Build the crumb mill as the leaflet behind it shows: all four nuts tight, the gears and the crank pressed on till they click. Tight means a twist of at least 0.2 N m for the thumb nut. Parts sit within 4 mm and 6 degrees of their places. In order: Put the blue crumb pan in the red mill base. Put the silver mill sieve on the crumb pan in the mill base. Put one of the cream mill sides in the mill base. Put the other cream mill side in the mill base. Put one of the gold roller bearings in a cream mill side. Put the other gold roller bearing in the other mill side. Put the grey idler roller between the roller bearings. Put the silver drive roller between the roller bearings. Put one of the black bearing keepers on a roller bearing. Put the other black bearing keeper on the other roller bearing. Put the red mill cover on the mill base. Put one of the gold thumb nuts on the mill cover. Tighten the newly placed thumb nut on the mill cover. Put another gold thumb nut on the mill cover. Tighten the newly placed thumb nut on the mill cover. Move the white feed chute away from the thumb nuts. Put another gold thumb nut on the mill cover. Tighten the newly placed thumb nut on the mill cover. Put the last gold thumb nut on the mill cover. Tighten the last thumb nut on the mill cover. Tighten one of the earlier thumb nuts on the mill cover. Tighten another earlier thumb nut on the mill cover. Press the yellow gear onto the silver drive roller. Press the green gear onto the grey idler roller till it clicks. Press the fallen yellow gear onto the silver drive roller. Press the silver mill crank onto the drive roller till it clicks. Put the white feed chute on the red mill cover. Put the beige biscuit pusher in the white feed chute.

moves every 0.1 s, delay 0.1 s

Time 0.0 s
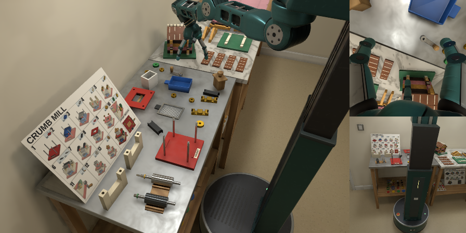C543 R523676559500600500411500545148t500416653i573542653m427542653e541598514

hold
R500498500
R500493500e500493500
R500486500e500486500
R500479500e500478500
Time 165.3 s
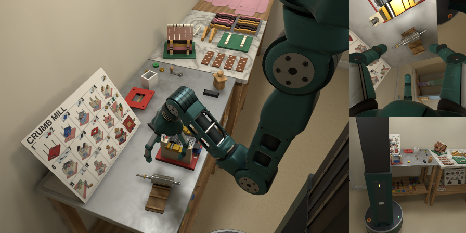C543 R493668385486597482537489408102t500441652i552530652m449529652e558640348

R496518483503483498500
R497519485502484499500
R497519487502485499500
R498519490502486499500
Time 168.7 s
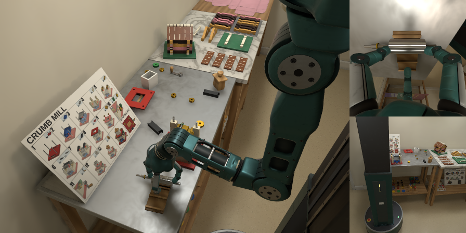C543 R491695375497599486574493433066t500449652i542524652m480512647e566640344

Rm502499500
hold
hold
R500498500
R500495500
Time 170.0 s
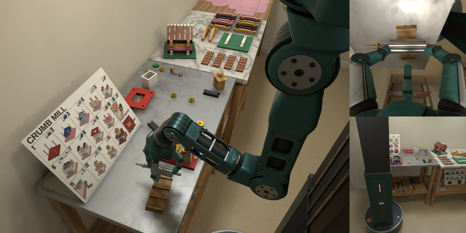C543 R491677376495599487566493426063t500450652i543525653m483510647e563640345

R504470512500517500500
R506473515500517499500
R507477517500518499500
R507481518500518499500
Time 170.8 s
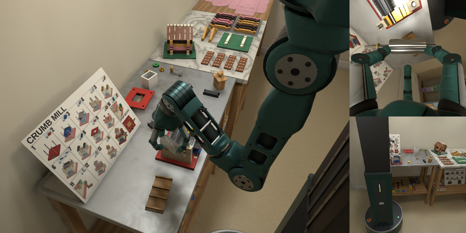C543 R496658390489599490519493402063t500450652i543525653m483510647e550640352

R508493521501517499500
R508495521501518499500
R508498521500518500500
R508500522500518500500
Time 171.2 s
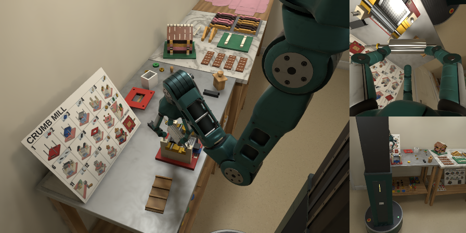C543 R500656400487599494492493401063t500450652i543525653m483510647e546639356

R508502521501518499500
R508504520501518499500
R507507519500517500500
R507510518500517500500
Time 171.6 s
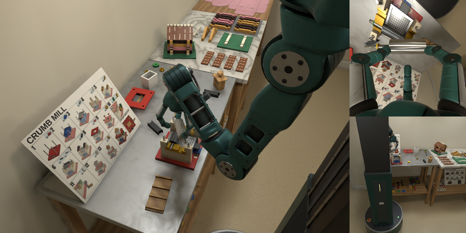C543 R503657409486599497465492407063t500450652i543525653m483510647e544638359

R507512517501518499500
R506513515501518499500
R505515512500516500500
R504516509500514500500
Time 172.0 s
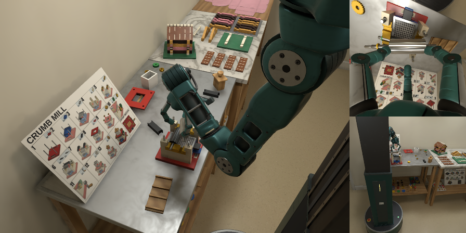C543 R506663416486599501442493419063t500450652i543525653m483510647e544638361

R502516506501512499500
R501515504501510499500
R501513502500508500500
R501510501500506500500
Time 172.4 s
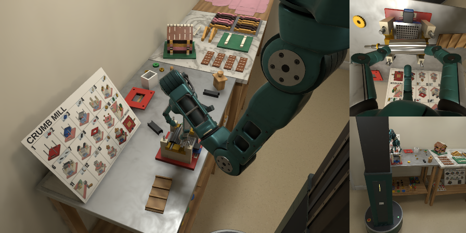C543 R506671419487599504429493430063t500450652i543525653m483510647e544638361

R501505500
R500501500500501500500
R500499500
Ri474487493
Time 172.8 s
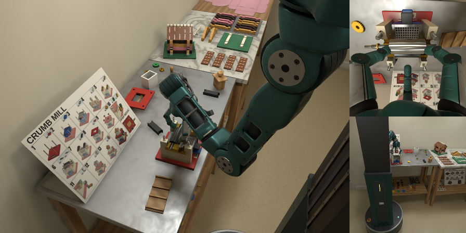C543 R507673419486599504426493434063t500450652i543525653m483510647e544638361

hold
Ri474487493
Ri474487493
Ri474487493
Ri474487493
R500502500i474487493
R500505500500501499500i474487493
R501506500i474487494
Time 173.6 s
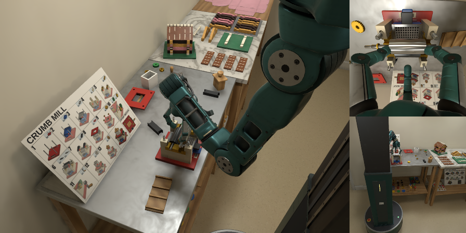C543 R507674419487599504425493434063t500450652i543525653m483510647e545638361

R501504500i474487493
R501502500i474487493
Ri474487493
R500500500i474487493
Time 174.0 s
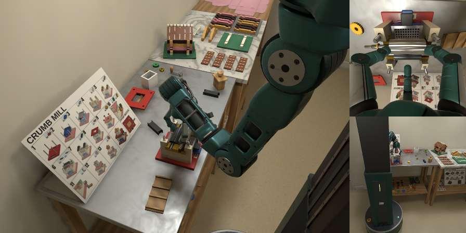C543 R507676419487599505425493434063t500450652i543525653m483510647e545638360

R500501500i474487493
R500501500i474487493
Ri474487493
Ri474487493
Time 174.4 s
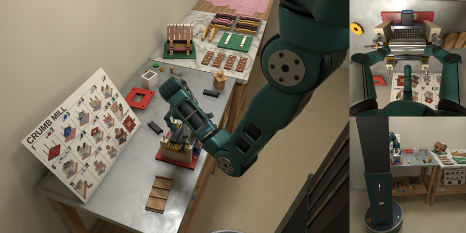C543 R507676419487599505425493434063t500450652i543525653m483510647e545638360

Ri474487493
Ri474487493
Ri474487493
Ri474487493
Ri474487493
Ri474487493
R500500500499501500500i474487493
R500501500i474487493
R500502500i474487493
R500503500500500499500i474487493
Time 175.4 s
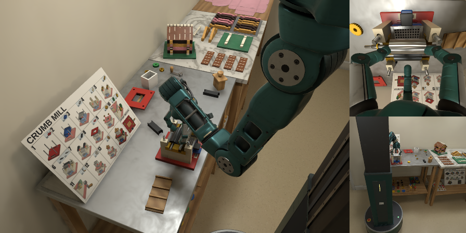C543 R507677420487599504424493435063t500450652i543525653m483510647e545638361

R500503500i474487493
R500502500i474487493
Ri474488493
Ri474488493
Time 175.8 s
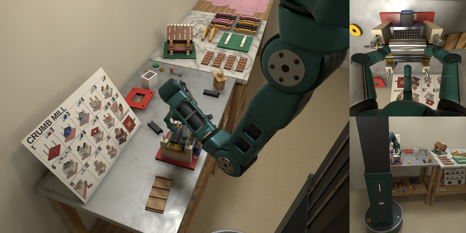C543 R507678420488599504424493435063t500450652i543525653m483510647e545638360

Ri474488494
Ri474488494
Ri474488493
Ri474488493
Ri474488493
Ri474488494
Ri474488494
R500502500i474488493
R500504500i474488493
R500504499i474488493
R500504499i474488494
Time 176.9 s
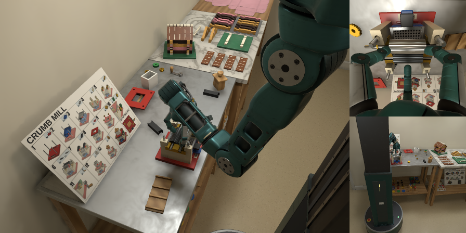C543 R507680420488599504424493435063t500450652i543525653m483510647e545638360

Ri474488494
Ri474488493
Ri474488493
Ri474488494
Ri474488494
Ri473488494
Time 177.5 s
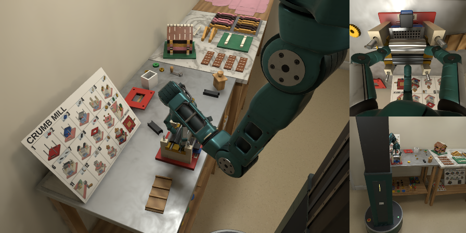C543 R507680419488599504424493435063t500450652i543525653m483510647e545638360

R500500500t500515498i480491496
Rt500505499i493497499
Rt500499500i501500500
Rt500499500m499501500
Rt500499500i501501500m498501500
Rt500498500i501501500m497502500
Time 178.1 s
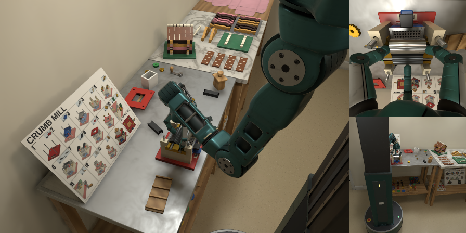C543 R507680419488599504424493435067t500447652i545526653m482510647e545638360

Rt500495500i504503500m492505502
Rt500490500i509505500m481511505
Rt500489500i507504500m476514505
Rt500491500i502501500m479512503
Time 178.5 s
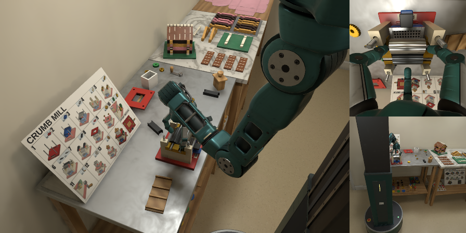C543 R507680419488599504424493435090t500438652i550529653m465520651e545638360

Rt500498500m486508501
Rt500502500
Rt500503500
hold
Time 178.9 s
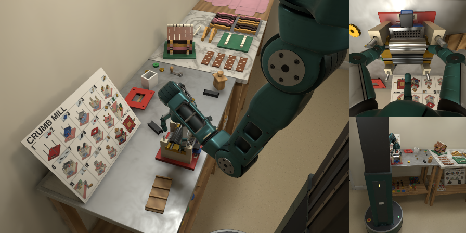C543 R507680419488599504424493435100t500439652i550529653m452528652e545638360

Rt500502500
Rt500502500i501501500
hold
R501499500
R501490500i502501499
R500479500t500504500i499499500m503498500
R498470504502500501500t500509500i493496500m508496500
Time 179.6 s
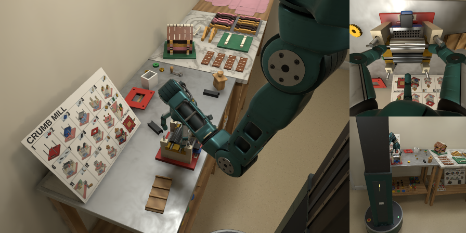C543 R507674420488599504424493435097t500442652i550529652m453527652e544638361

R495468509503501503500t500512500i489494500m511494500
R491474514504505505500t500511500i490494500m510494500
R488482518505509507500t500511500i490494500m504498500
R486490519505512509500t500504500i496498500m504498500
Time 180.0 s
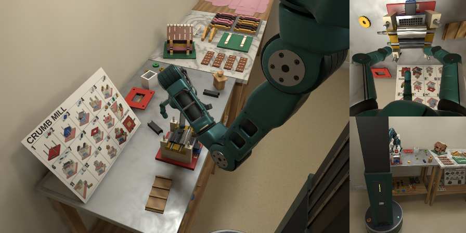C543 R503664425481598511420492440073t500455652i540523652m463521652e540637365

R485496518504514510500t500505500i496498500
R484499517503515510500i496498499m505497499
R484500516503515510500t500509499i489494498m511494498
R484501515502514511500t500502500i498499500m502499500
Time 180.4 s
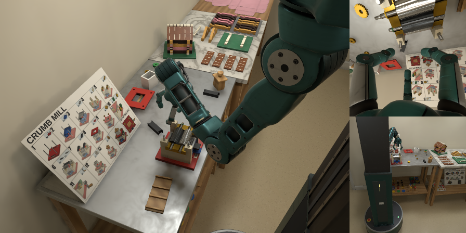C543 R496663433470593521411481458060t500461652i533519652m468518652e537635369

R484502514501514511500t500499500i502501501m497502501
R485502513500515511500
R485502512500515510500t500498500
R486503511500515510500
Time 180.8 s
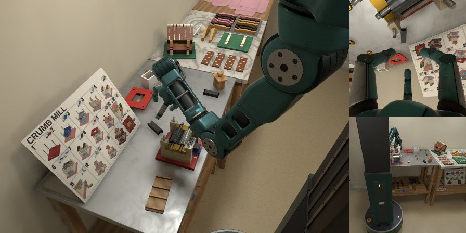C543 R489664439462587530408467478063t500460652i535520653m466520652e535633373

R486503511500514511500
R487503511499514511500
R487503510498515510500
R488503509498515509500
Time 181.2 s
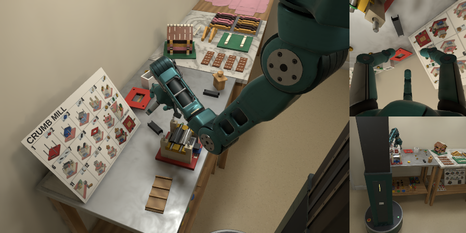C543 R483666444456581538412453499064t500460652i535520653m465520652e533632375

R489503509498515509500
R490503508497515510500
R490503508497515510500
R491503507497515509500
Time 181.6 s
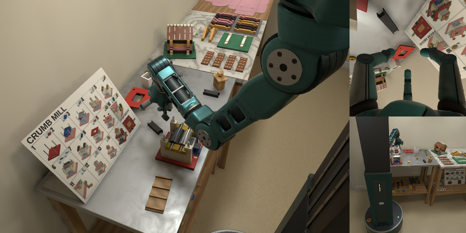C543 R478667448454577545422441521064t500460652i535520653m465520652e532631378

R493503506497516508500
R494503506497516508500
R493503506496515508500
R494503506496515508500
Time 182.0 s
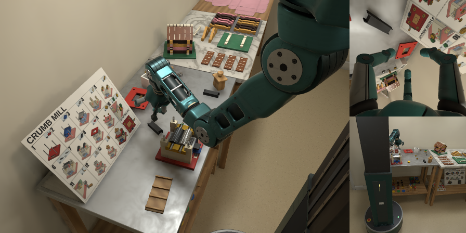C543 R474668451457574553439434544064t500460652i535520653m465520652e530629379

R495504505496516508500
R497504504495516507500
R497503504495516507500
R497503503496516507500
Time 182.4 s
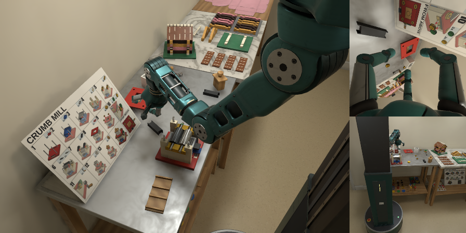C543 R473670453462573557457432559064t500460652i535520653m465520652e529628381

R498504502495516507500
R498505502495516506500
R499504502495516506500
R499504501495515506500
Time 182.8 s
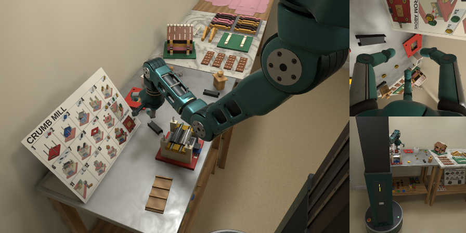C543 R473672454470574560480434572064t500460652i535520653m465520652e528627382

R500504501494516506500
R500505501494516505500
R500505500494516505500
R501505499494516505500
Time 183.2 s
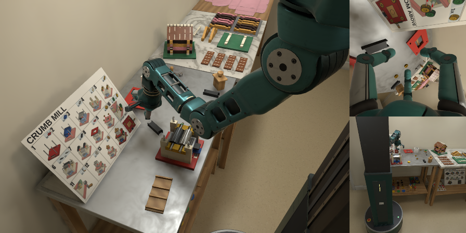C543 R473674454480578559507441580064t500460652i535520653m465520652e528626384

R502504499494516505500
R502504499494516504500
R501505498494516504500
R501505497494516505500
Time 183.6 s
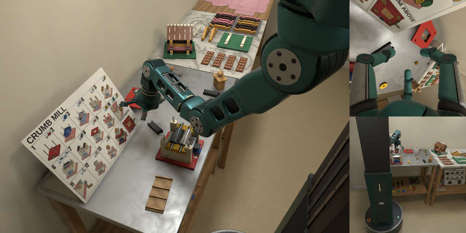C543 R474676454488582556528448581064t500460652i535520653m465520652e527626385

R502505497494516504500
R502505497494516504500
R502504497494516504500
R502504497493517504500
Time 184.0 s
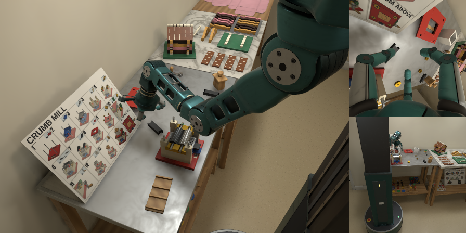C543 R475678452496586550550458576064t500460652i535520653m465520652e527625385

R502504497494515504500
R501503498497509502500
hold
hold
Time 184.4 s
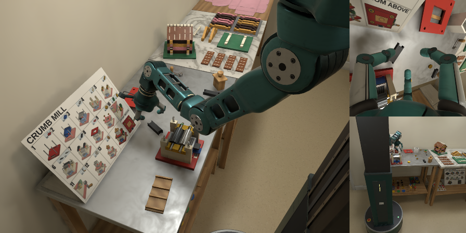C543 R475680451501589546562464569064t500460652i535520653m465520652e527625386

R500499500500500500500
hold
R500500500499501501500
R501502498497507502500
R502504497495513503500
R502505496494516503500
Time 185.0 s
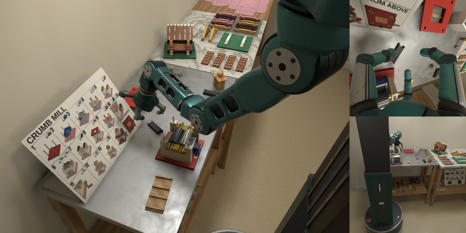C543 R476680451502590543568467566064t500460652i535520653m465520652e527625386

R501504496493517503500
R501504495493517503500
R502504496494516504500
R501504496494516504500
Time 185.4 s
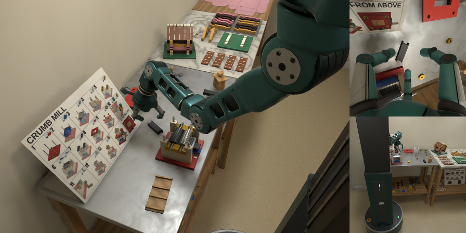C543 R477682449508594532584477549064t500460652i535520653m465520652e528625386

R501504496494516504500
R501503497494516503500
R501504497494517503500
R500504498494517504500
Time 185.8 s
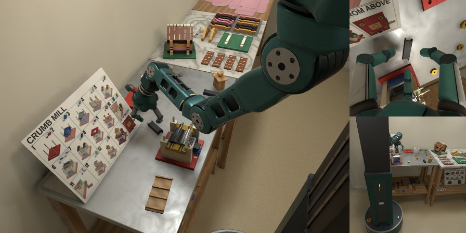C543 R477684447509597521595485529064t500460652i535520653m465520652e528625387

R501504498495517504500
R501504499495517504500
R500504499495516504500
R500504500495516504500
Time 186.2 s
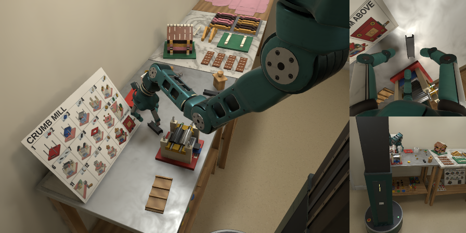C543 R477686446507599510600492504064t500460652i535520653m465520652e529625387

R501505501496516504500
R501506502497515504500
R501506502497513503500
R501505503498510502500
